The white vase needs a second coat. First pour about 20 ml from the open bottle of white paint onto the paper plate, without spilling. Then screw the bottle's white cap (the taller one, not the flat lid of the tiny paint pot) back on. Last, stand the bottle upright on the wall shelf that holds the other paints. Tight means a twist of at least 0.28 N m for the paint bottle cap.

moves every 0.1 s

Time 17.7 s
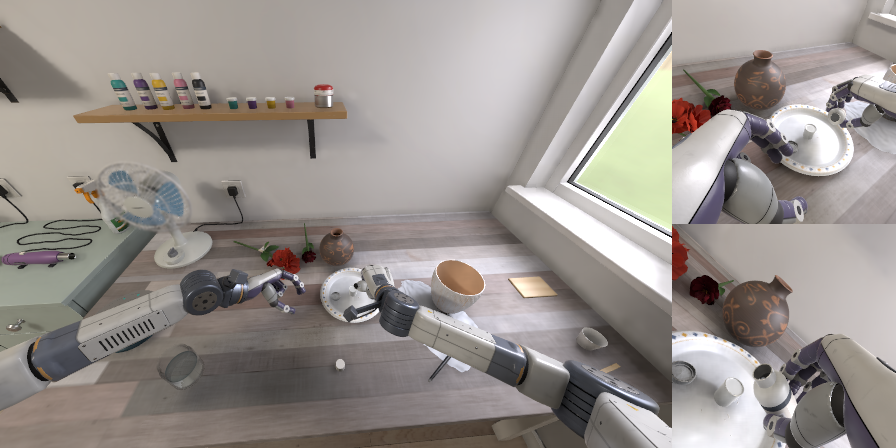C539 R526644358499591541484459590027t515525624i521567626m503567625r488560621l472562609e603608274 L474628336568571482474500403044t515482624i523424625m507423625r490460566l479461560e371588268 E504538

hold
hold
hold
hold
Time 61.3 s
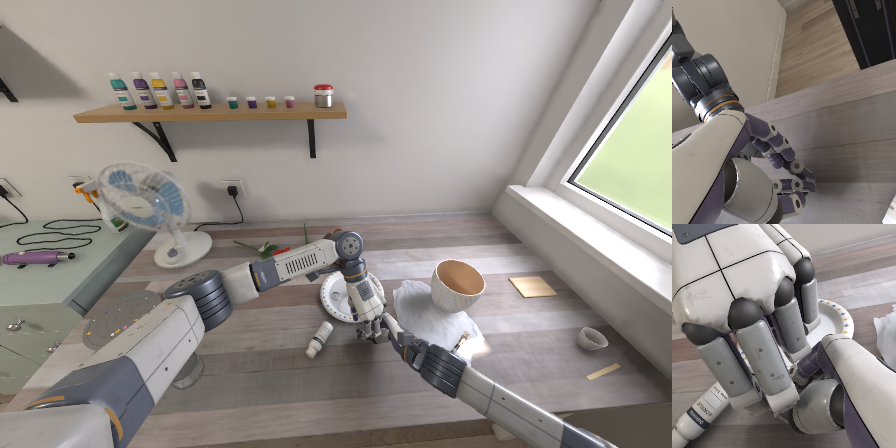C539 R518652325423562512517501599000t514542624i521550625m504552625r488551621l472553609e615614242 L517641325501600500454501589032t515477625i524430625m506430625r490459566l479461560e435594314 E504538

R500500500500499500500 L500500500500520500500
hold
Rt501504499
hold
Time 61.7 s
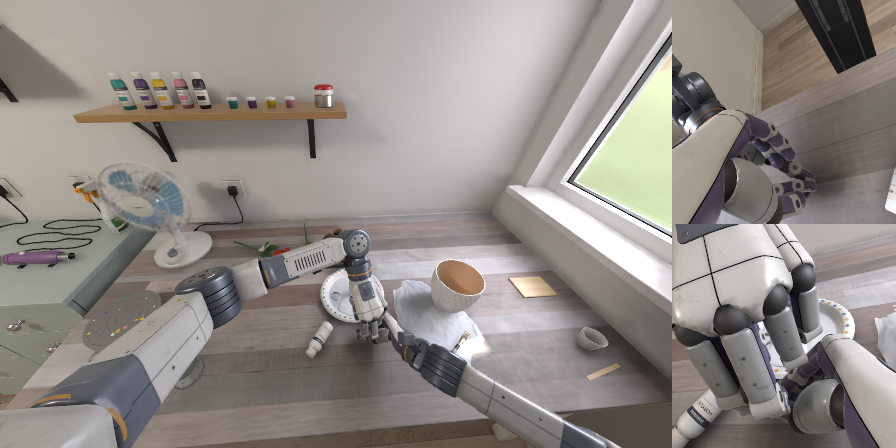C539 R518652325423562512516501599000t514541624i521550625m504552625r488551621l472553609e615613243 L517641325501600500466501594032t515477625i524430625m506430625r490459566l479461560e440593315 E504538

hold
Rt501504498i500500499
hold
hold
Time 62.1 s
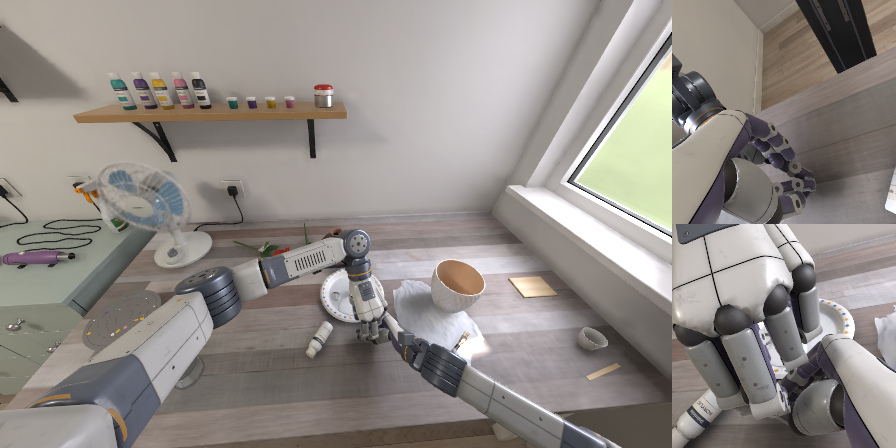C539 R518652325423562512516501599000t513541624i521549625m504552625r488551621l472553609e615613243 L517641325501600500466501594032t515477625i524430625m506430625r490459566l479461560e440593315 E504538

Rt501504499i501503501 L500496500t500506500i500494500m500494500
Rt501496500i501509502m500507501r499507501l499506501 L500491500
Rt500481501i502522502m500519501r499517501l498515502 L499483500
Rt500471501i501530501m500523501r500528501l499526500 L498478500
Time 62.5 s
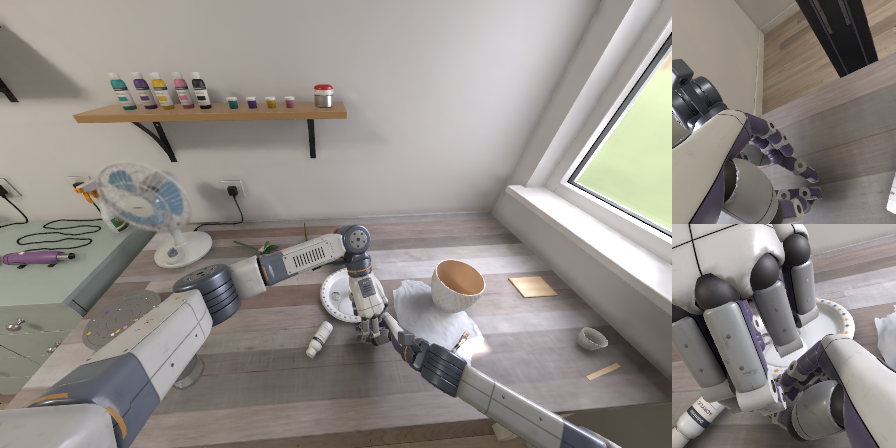C539 R518652325423562512516501599016t514532625i522561628m504563626r487562622l471563611e615613243 L517636326501600500466500594043t515482625i524424625m506424625r490459566l479461560e439591315 E504538

R500499500t500475500i500525499m500516500r501520500l501522499 L495475500500498499500
R500498500500499499500i499514498m500513499r501511499 L491475501500494498500e483490503
R501496500502498496500t501495499r500505499l502506499 L485479503500490497500
R502493501503496494500t501499500i499501499 L480485504499487496500
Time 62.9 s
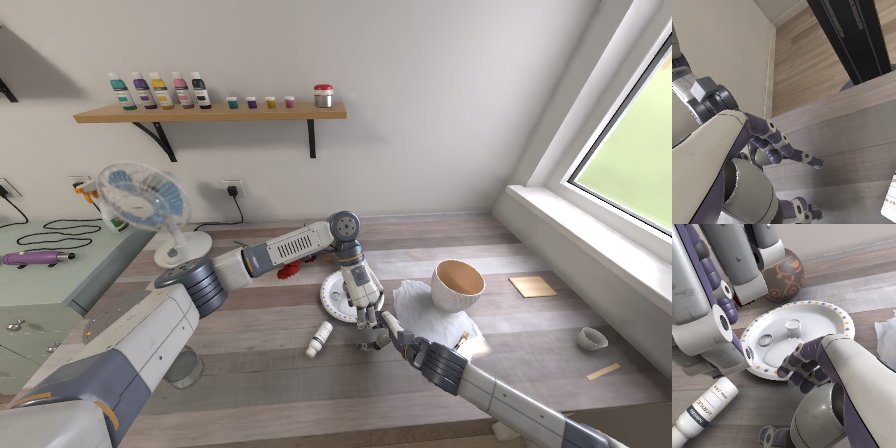C539 R518651325425565511514499599053t514512624i522581626m504580625r488579622l473582610e616613243 L512627326504600500457501590044t515483625i524424625m506424625r490459566l479461560e433588316 E504538

R502488500504494491500 L475490504499484495500
R501485500506492488500 L473493504499483494500
R499485500507491486500t500501500i500499500r500501500 L472494504500482494500
R495487499508490485500 L472494504500482494500
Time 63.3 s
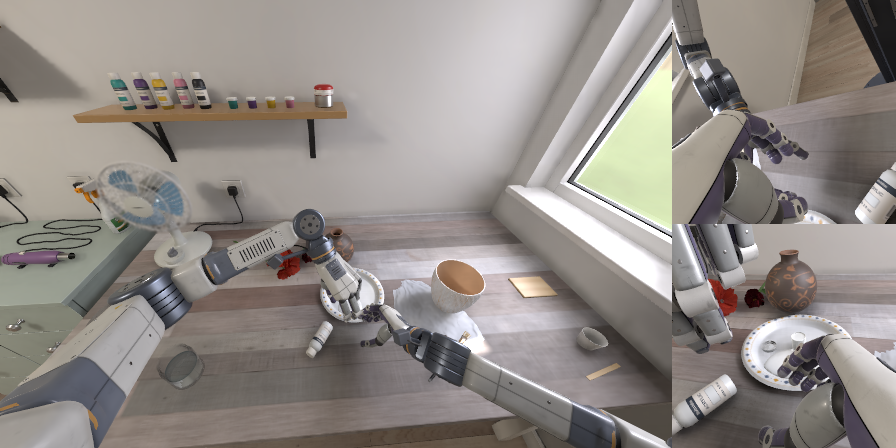C539 R519646325435576509502489599053t515513624i521581626m504581625r487581622l473582609e619608249 L502623328512599502436506577044t515483625i524424625m506424625r490459566l479461560e416590311 E504538

R490489498507490485500 L472494504499482494500
R486492497507490485500 L472495504499482494500
R483494497507490485500 L472495504499482494500
R482496497508489484500 L472494504500482494500
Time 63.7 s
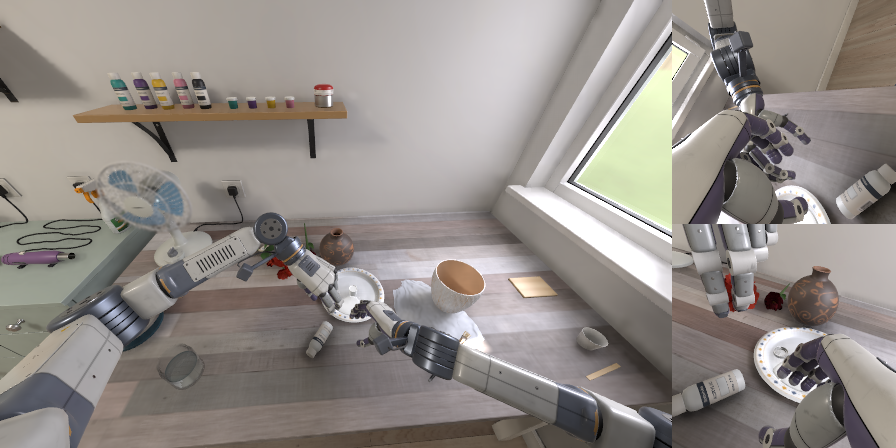C539 R514643324452587509485481597052t515513624i521580626m504581625r487581622l473582609e617606257 L491621330520598505420513558044t515483625i524424625m506424625r490459566l479461560e400591302 E504538

R481496497508489485500e487499526 L472494504500483494500e464495473
R481496496507490485500 L472494504500483494500
R482496496507490485500 L472494504499482494500
R482496496507490485500 L473495503499482494500
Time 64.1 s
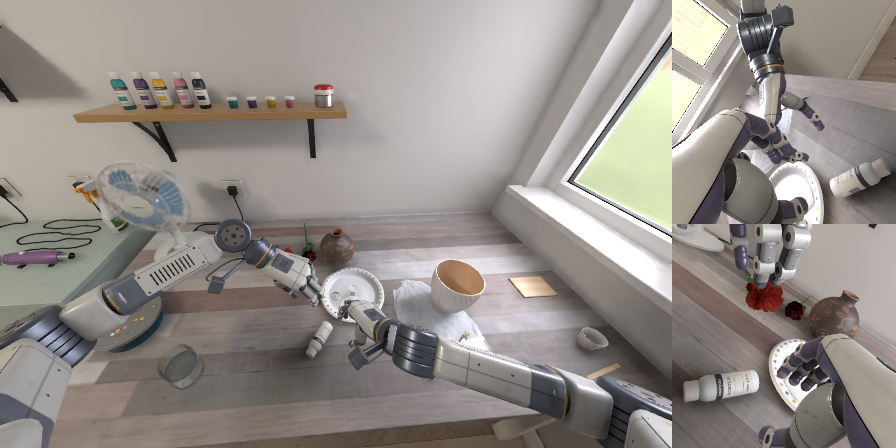C539 R507642323470595513466477591052t515513624i521580626m504581625r487581622l473582609e611606267 L480618332526596510409521536044t515483625i524424625m506424625r490459566l479461560e386589291 E504538

R482496496508490485500 L473495504500482494500
R481496496508490485500 L472495504500482494500
R481497496507490485500 L472494504500482494500
R482498496507490485500 L473494503499482494500
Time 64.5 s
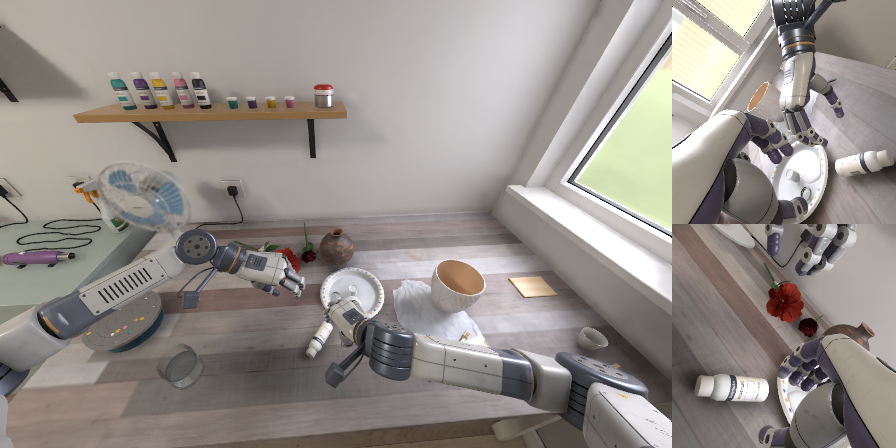C539 R500640322489597520448477582052t515513624i521580626m504581625r487581622l473582609e602606277 L469616334530594517405529512044t515483625i524424625m506424625r490459566l479461560e374585278 E504538

R484499497507490485500 L474495503499483495500
R485500497507490485500 L474495503500483495500
R485501498508490485500e477494521 L477495504500485495500
R485502497508490485500e477493520 L480496503500487495500
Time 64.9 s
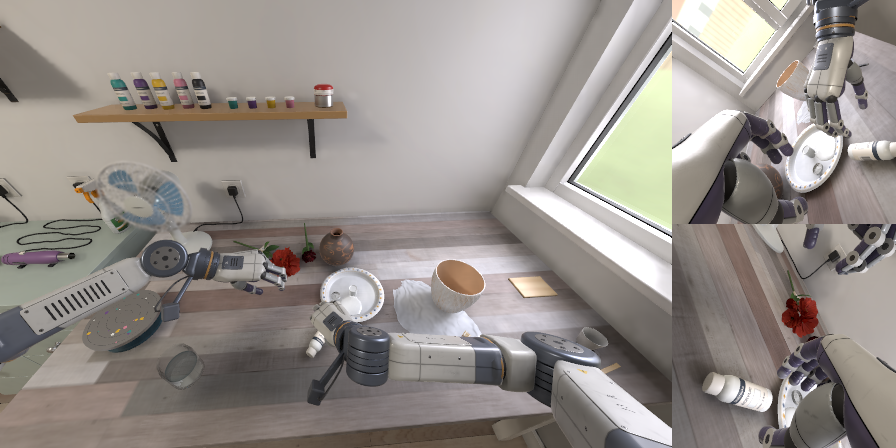C539 R495641321506595530433481572052t515513624i521580626m504581625r487581622l473582609e593605286 L459614336533592523407536490044t515483625i524424625m506424625r490459566l479461560e366577266 E504538

R486503498507490485500 L486497502500491497500
R487503498507490485500 L490499501500494498500
R487503498508490485500 L496499501500497499500
R487503498508491485500
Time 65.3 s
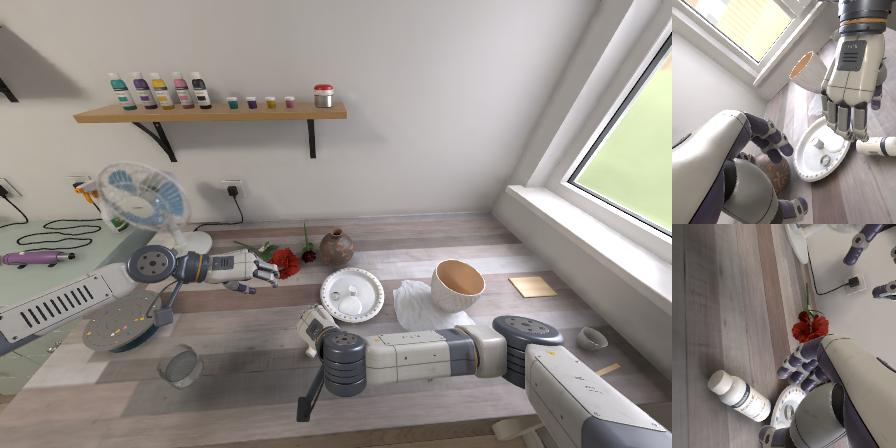C539 R490642321521588542420491560052t515513624i521580626m504581625r487581622l473582609e584603293 L455613336533591526409538483044t515483625i524424625m506424625r490459566l479461560e364573261 E504538

R488503498506491487500 L500500500
R490503498505493489500
R493502498504495492500
R496501499503496494500
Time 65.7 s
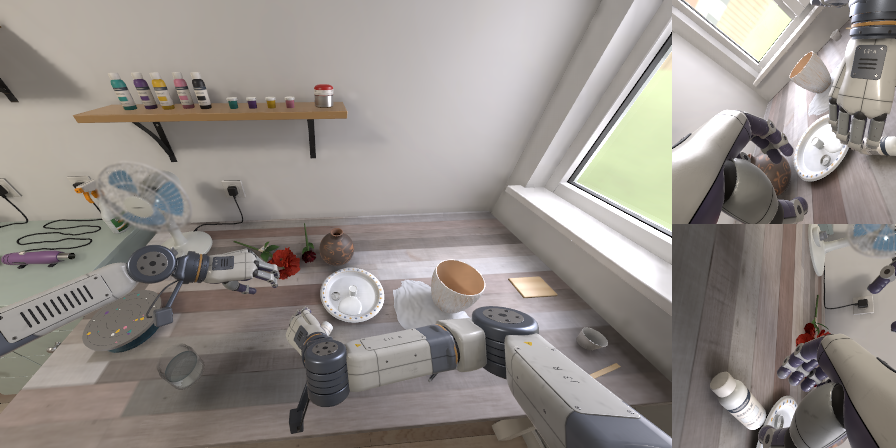C539 R486642320529582550414499552052t515513624i521580626m504581625r487581622l473582609e576601296 L455613336533591526409538483044t515483625i524424625m506424625r490459566l479461560e364573261 E504538

R498501500
hold
hold
hold
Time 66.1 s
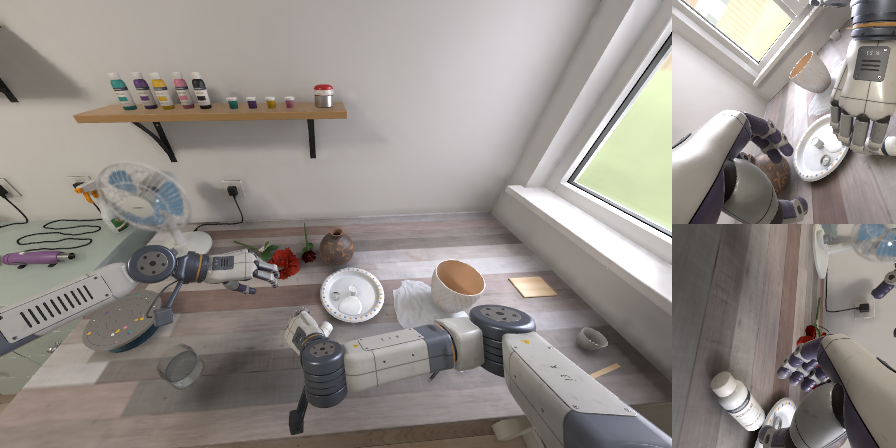C539 R486643320530581551414500550052t515513624i521580626m504581625r487581622l473582609e575601297 L455613336533591526409538483044t515483625i524424625m506424625r490459566l479461560e364573261 E504538

R501504501
R502508503
R503515505e504501498
R504519507e505502497
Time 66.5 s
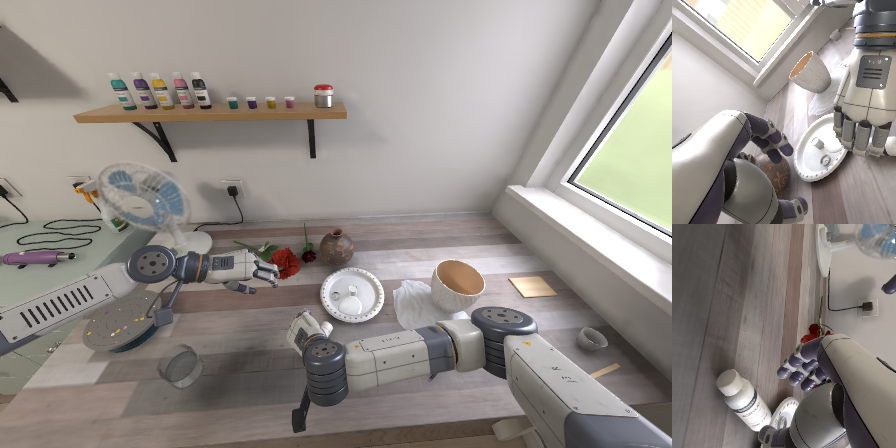C539 R487647322530581551414500551052t515513624i521580626m504581625r487581622l473582609e576602296 L455613336533591526409538483044t515483625i524424625m506424625r490459566l479461560e363573261 E504538

R505524508e505504496
R505525508
R504520507500501501500
R503516505t500505500i500495500m500495500r500495500l500496500
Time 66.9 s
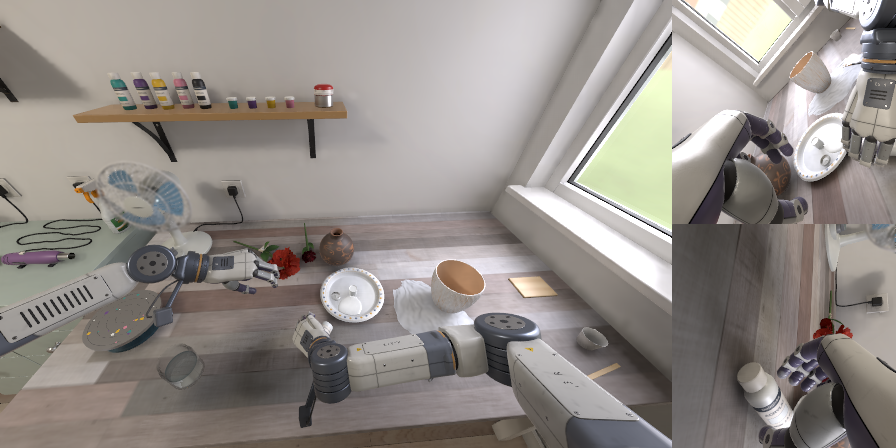C539 R489656325530581550414500551052t515513624i521580626m504581625r487581622l473582609e577604294 L455613336533591526409538483044t515483625i524424625m506424625r490459566l479461560e363573261 E504538

R501511502
R501507501t500505500i500495500r500495500
Rt500504500i500494500m500495500r500495500l500497500
Rt500504500i500494500r500495500l500496500
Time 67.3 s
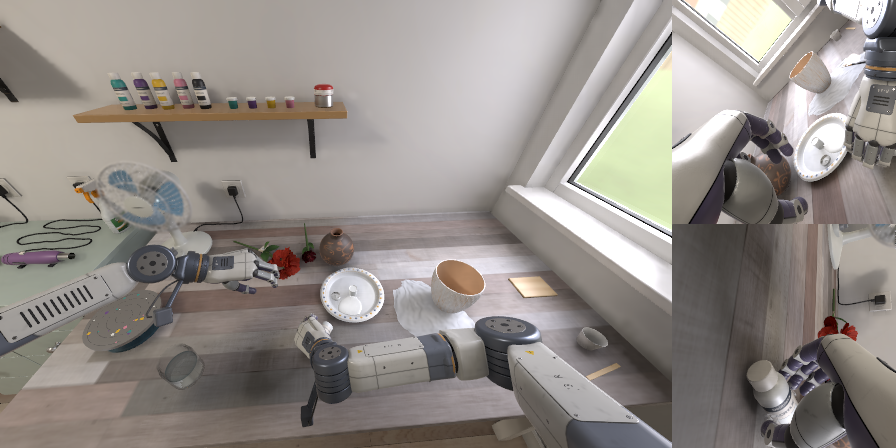C539 R489658325530581550414500551040t515519624i521573626m504574625r487574622l473577609e578605293 L455613336533591526409538483044t515483625i524424625m506424625r490459566l479461560e364573261 E504538

Rt500504500i500494500m500496500r500495500
Rt500504500i500494500m500496500r500495500l500496500
Rt500504500i500494500m500496500r500495500l500496500
Rt500504500i500494500m500496500r500495500l500496500
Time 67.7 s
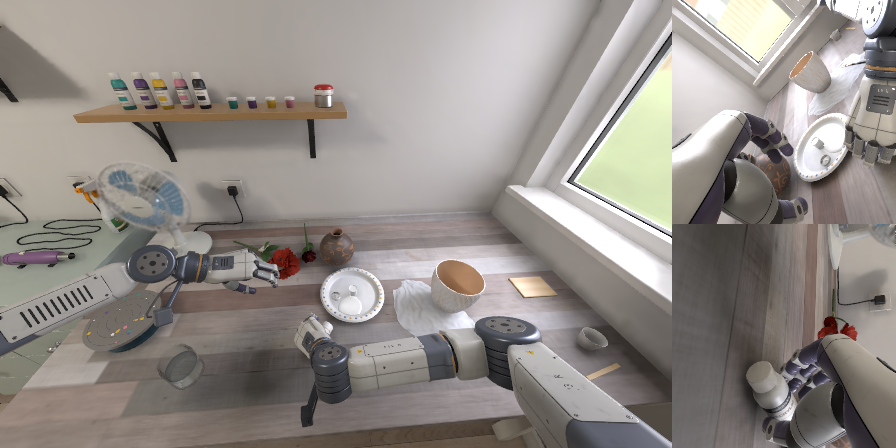C539 R489658325530581550414499551031t515522625i521567626m504569625r487568622l473572609e578605293 L455613336533591526409538483044t515483625i524424625m506424625r490459566l479461560e364573261 E504538

Rt500499500i500499499m500496500r500494500l500496500
Rm500496500r500494500l500495500
Rm500495500r500494500
Rt501506499i499497500m501500500r500498500l500494500
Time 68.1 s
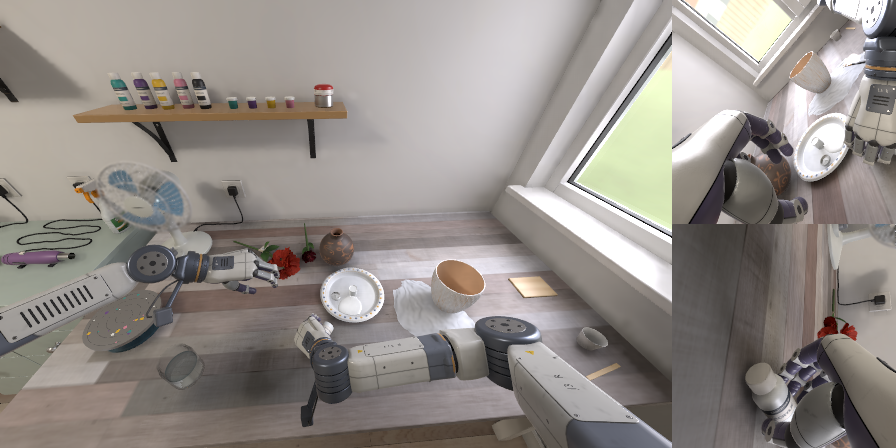C539 R489658325530581550414499551031t515520625i521567625m504565625r487561622l473567609e578605293 L455613336533591526409538483044t515483625i524424625m506424625r490459566l479461560e364573261 E504538

Rt501516497i499492499m500499499
Rt502524494i499488497m500497498
Rt502524494i500487496m500494498
R500498500t501515497i500489497m500495499
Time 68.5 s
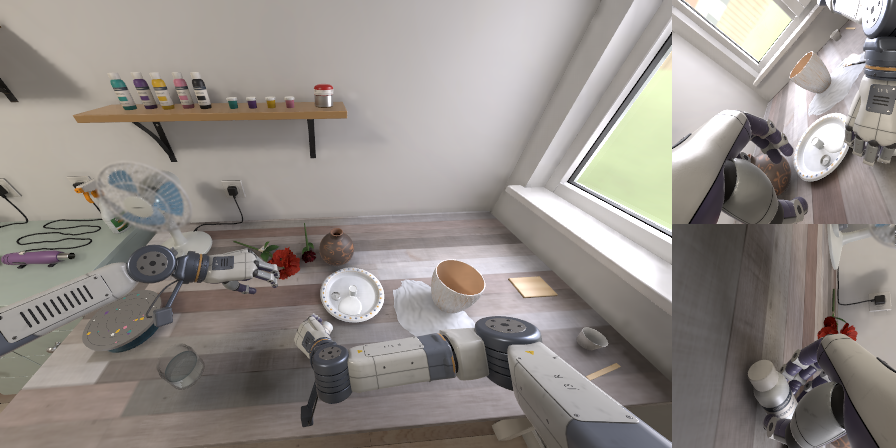C539 R489658325530581550414499551027t515525624i521567626m504567625r487561622l473563609e578605293 L455613336533591526409538483044t515483625i524424625m506424625r490459566l479461560e364573261 E504538

R500494500499501502500
R500490501498503504500m500495498
R502486501497505507500
R504483501496507509500
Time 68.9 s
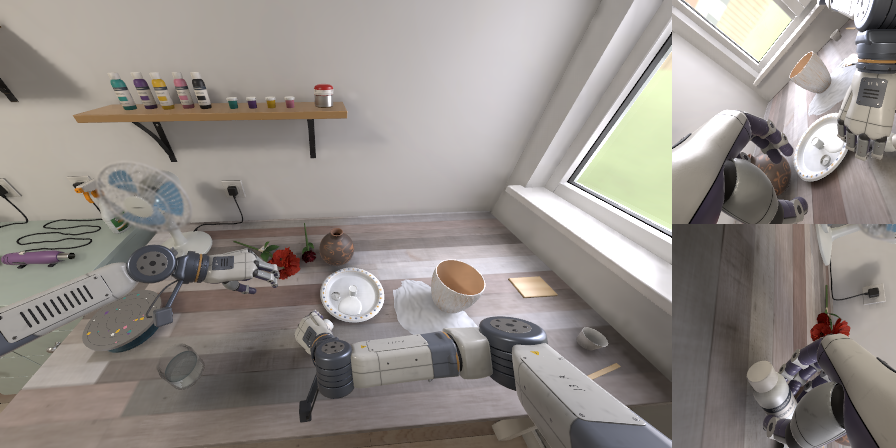C539 R489654325526585546417495556028t515524624i522566626m503567625r487561622l473563609e579604293 L455613336533591526409538483044t515483625i524424625m506424625r490459566l479461560e364573261 E504538

R506482501496508512500
R508485501495509514500e517500493
R510489501495510514500
R510492501495510514500
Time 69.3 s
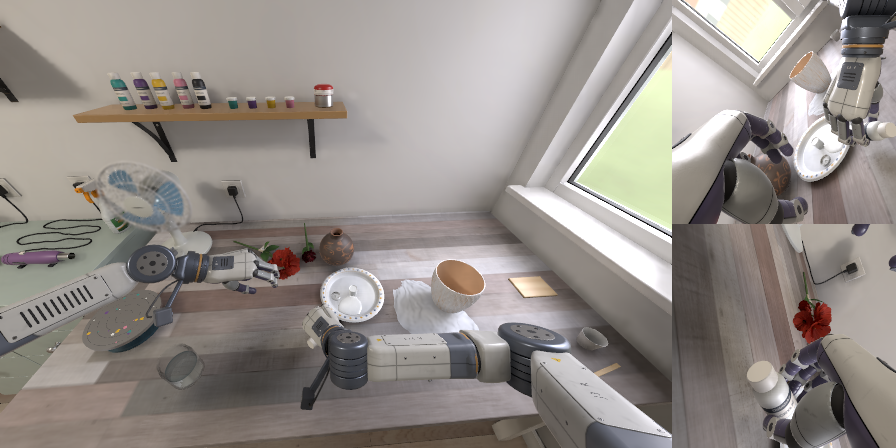C539 R492648325515591538427484567028t515524624i522566626m503567625r487561622l473563609e586605290 L455613336533591526409538483044t515483625i524424625m506424625r490459566l479461560e363573261 E504538

R510493500495510515500
R512493501494510515500
R512493501494510515500
R511493501495510515500
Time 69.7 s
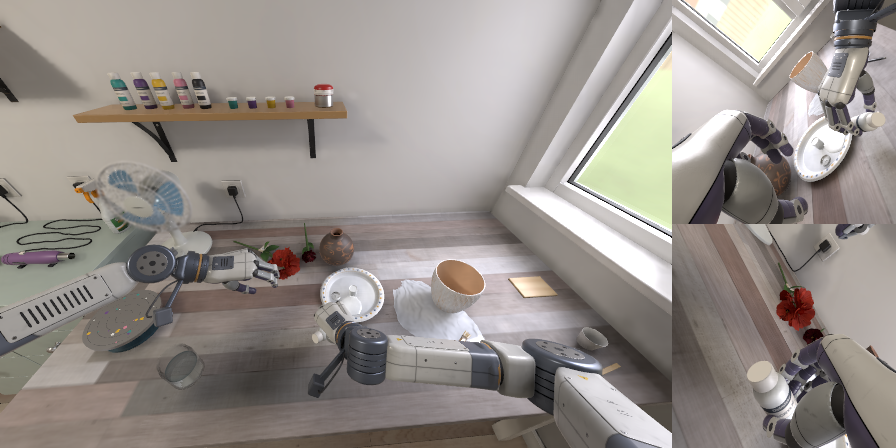C539 R496645325499596529442476578028t515524624i522566626m503567625r487561622l473563609e593607283 L455613336533591526409538483044t515483625i524424625m506424625r490459566l479461560e363573261 E504538

R511493501495510515500
R511494500494510515500e516502485
R511494500494511515500
R512494501495511515500
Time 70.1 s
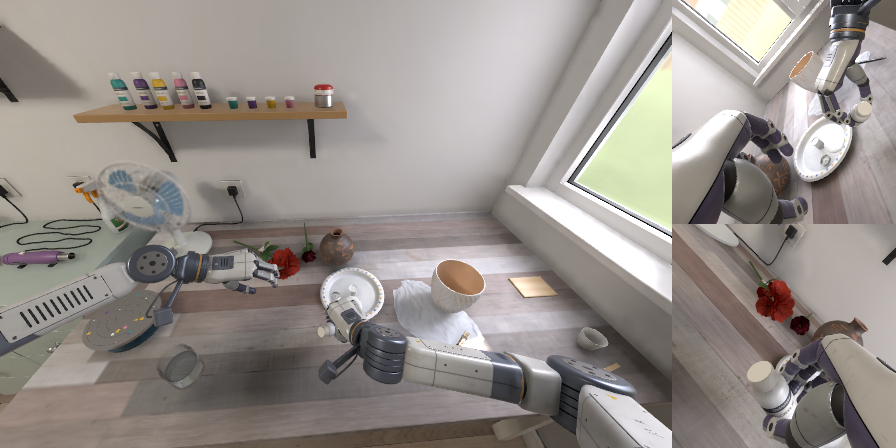C539 R500643325482596523460471587028t515524624i522566626m503567625r487561622l473563609e600609277 L455613336533591526409538483044t515483625i524424625m506424625r490459566l479461560e363573261 E504538

R511495501495510515500
R512497500494510515500
R512499500494510515500
R512500500495510514500
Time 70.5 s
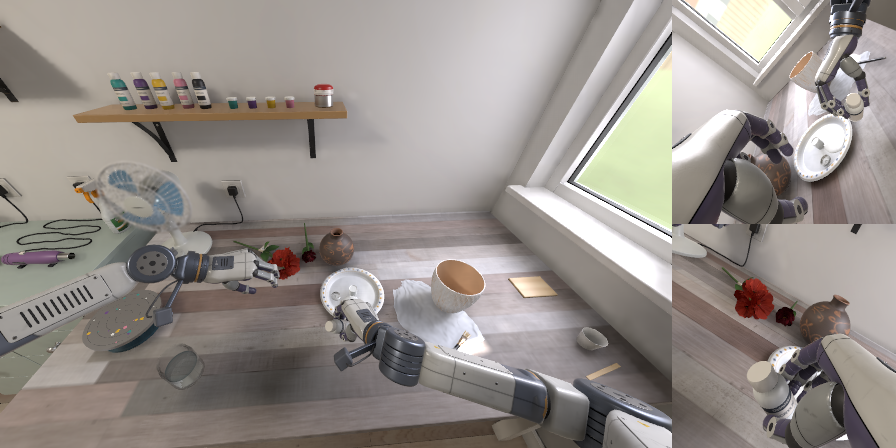C539 R504642325465592520479472594028t515524624i522566626m503567625r487561622l473563609e605611268 L455613336533591526409538483044t515483625i524424625m506424625r490459566l479461560e363573261 E504538

R512502500495510514500
R512504500495510515500e511503479
R512505500494510515500
R512505500494510515500
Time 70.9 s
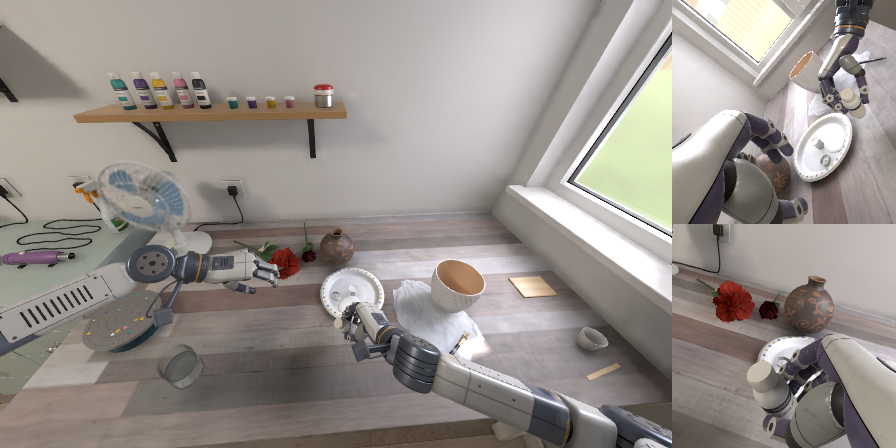C539 R509643325449584519499477597028t515524624i522566626m503567625r487561622l473563609e610612260 L455613336533591526409538483044t515483625i524424625m506424625r490459566l479461560e363573261 E504538

R512505500494511515500
R512505499495511515500
R512505499495510515500
R512506499495510515500
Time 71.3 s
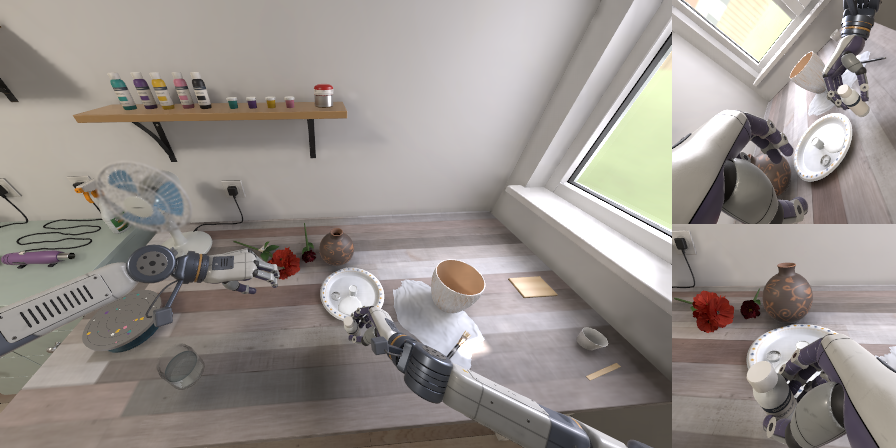C539 R513644325435573522517486598028t515524624i522566626m503567625r487561622l473563609e612615250 L455613336533591526409538483044t515483625i524424625m506424625r490459566l479461560e363573261 E504538

R512506500494510515500
R510505500495510514500
R509504500496508512500
R507503499497506509500
